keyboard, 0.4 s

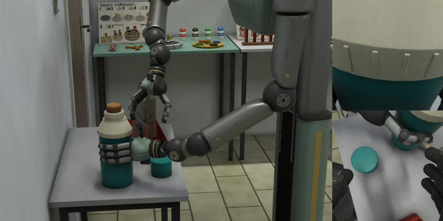R -71 608 1780, -18 80 -58, -98 -10 17, 94, tips 0 -56 145, 23 55 147, 0 56 147, -23 55 147. L -190 675 1667, -93 9 36, 37 0 93, 92, tips 0 56 145, 23 -54 147, 0 -54 146, -23 -55 146. Base. Camera 801, -1 31 95, 100 2 0

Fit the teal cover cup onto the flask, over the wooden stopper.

R> d43 f64 s13 k14 e5 l1 L> x15
